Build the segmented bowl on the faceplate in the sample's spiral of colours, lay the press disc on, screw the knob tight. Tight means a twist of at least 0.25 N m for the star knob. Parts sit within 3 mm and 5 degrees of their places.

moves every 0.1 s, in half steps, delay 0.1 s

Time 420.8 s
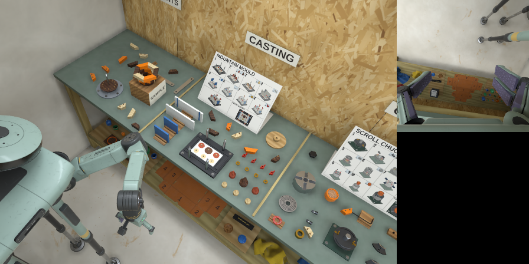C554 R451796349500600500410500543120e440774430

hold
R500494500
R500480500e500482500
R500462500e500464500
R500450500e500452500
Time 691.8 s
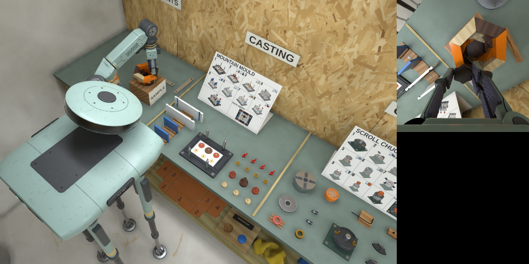C554 R442771555501600500469501595039e390750491

R367510528501446502500
R366510527499446503500
R367512524500446500500e474496469
R373516522500448500500e479496473
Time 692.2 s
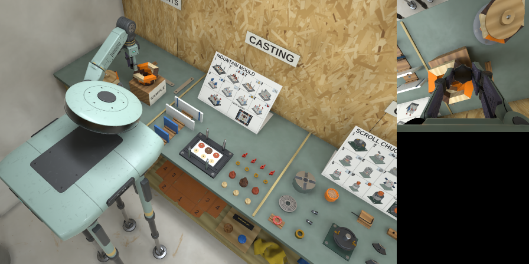C554 R415773560501600500435501576039e383751485

R370520522501448502500
R373526520501450502500
R384534518501454502500
R407542513501462502500e490510495
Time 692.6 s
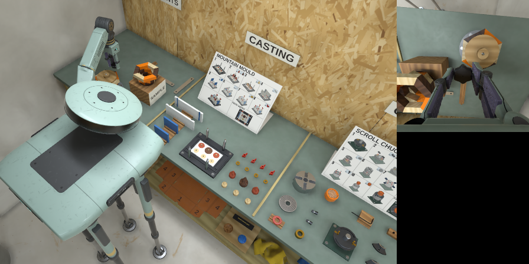C554 R388778564501600500412501548039e379753482

R444546509501478502500
R480542503501492502500
R501532502
R503522501
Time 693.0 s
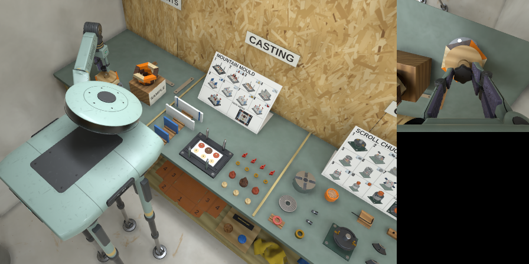C554 R378787566500600500406500535039e377756480

R503512501
R500506500
hold
hold
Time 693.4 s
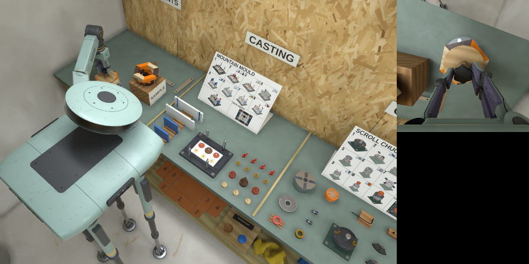C554 R378789566500600500406500535039e376757480

R499504503
R499510503
R499514503
R499514503
R501512502
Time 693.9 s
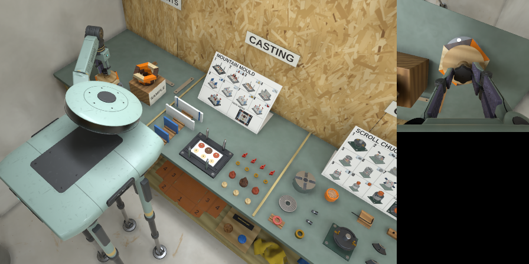C554 R378791566500600500406500535039e376758480

R501510502
hold
hold
R500506500500534500500
R500504500500570500500
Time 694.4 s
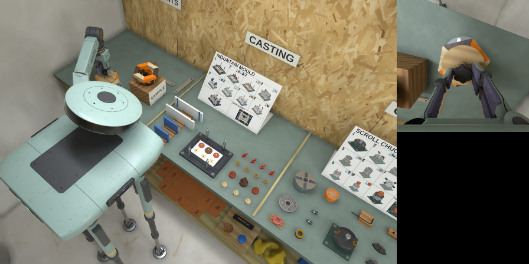C554 R378791566500600500409500541039e376758480

R500504500500602500500
R500504500500616500500
R500504500500626500500
R500504500500624500500
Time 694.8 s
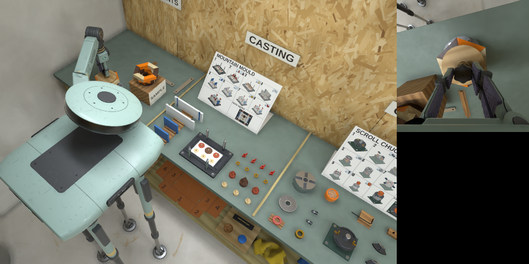C554 R378792566501600500453500588039e376759481

R502504499501626502500
R502504499501628502500e498494497
R502504499500624500500
R502504499500624500500
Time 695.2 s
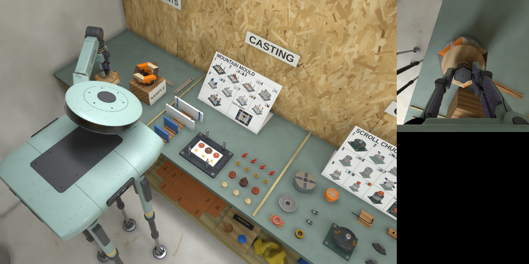C554 R378792567500600500539500592039e376759481

R502504499500626500500
R501504497499626498500
R501504497499626498500e500500500
R501504497500626500500e500490496
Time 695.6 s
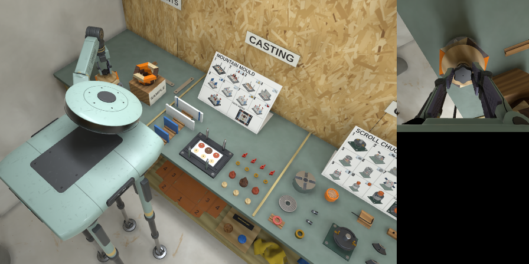C554 R378792567500600501596500529039e376760481

R501504497498626501500
R501504497498624501500
R501504497498628501500
R498504497498626501500
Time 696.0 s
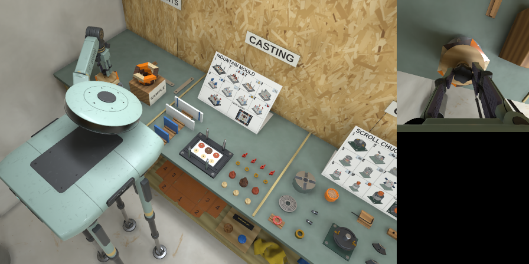C554 R378792567500600501577500436039e376760481

R498504497498626501500
R498504497500628500500e500490496
R499504498500626500500
R499504498501626502500
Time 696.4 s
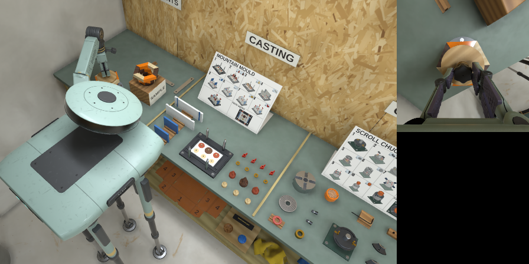C554 R379792567501600500511500401039e376759481

R499504498501628502500
R497504499501624502500
R497504499501626502500
R497504499500622500500
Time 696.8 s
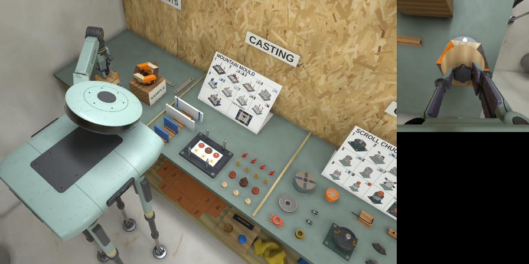C554 R379792567500600500430500428039e375761481

R497504499500610500500
R498504501500590500500
R498504501500554500500
hold
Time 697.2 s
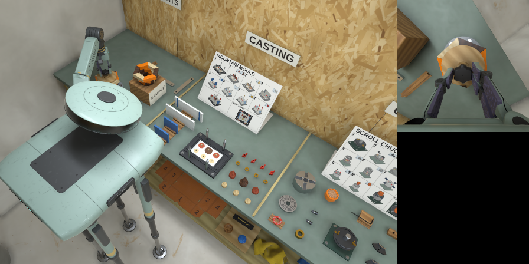C554 R378792566500600500400500493039e375762482

hold
hold
R500500500
R500496500
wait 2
R498496501500500500510
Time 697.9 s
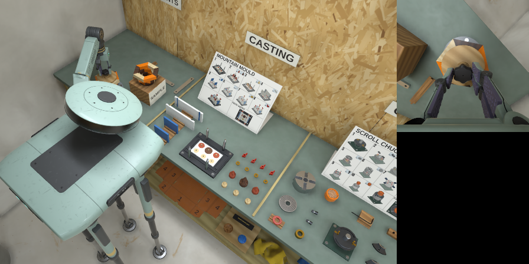C554 R378792566500600500400500495039e375762482

R498496501500500500509
R500498500
hold
R500502500500484500500
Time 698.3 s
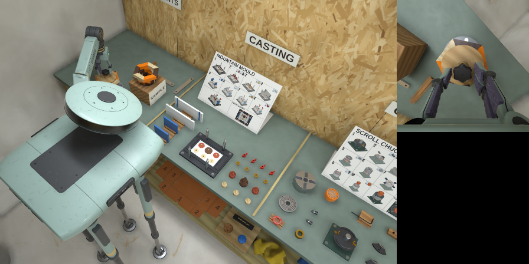C554 R378791567500600500400500495048e375762482

R500500500500454500500
R500500500500424500500
R500500500500400500500
R500502500500388500500
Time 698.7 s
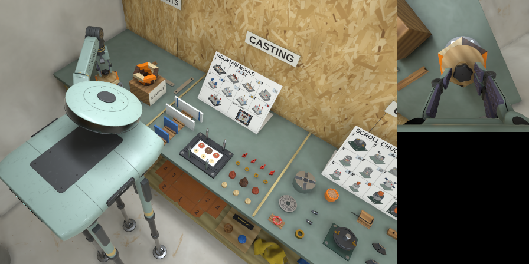C554 R378791567500600500420500440048e376761482

R500500500500386500500
R500500500500386500500
R498500501500384500500
R498500501500382500500
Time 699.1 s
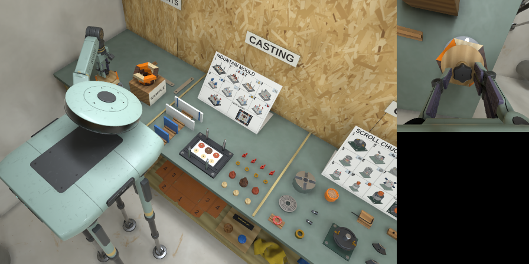C554 R378791567500600500489500401048e376759481

R500500500500382500500
R500500500500384500500
R500502500500384500500
R498502501500382500500
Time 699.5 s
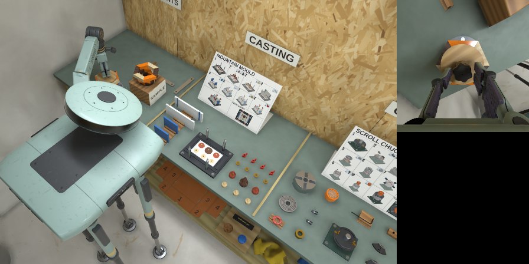C554 R378792567500600500557500418048e376757480

R500500500500384500500
R499500498500386500500
R499500498500384500500
R500500500500384500500
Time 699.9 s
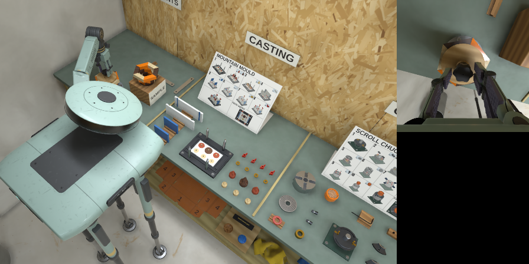C554 R378792567500600500600500496048e376755480

R500500500500382500500
R502500499500382500500
R499500498500386500500
R500500500500386500500e498504501
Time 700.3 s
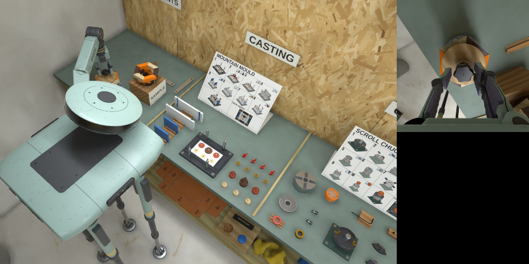C554 R378792566500600500578500563048e377753479

R500500500500384500500
R503502501500384500500
R500500500500382500500e500500500
R502500499500384500500e497510502
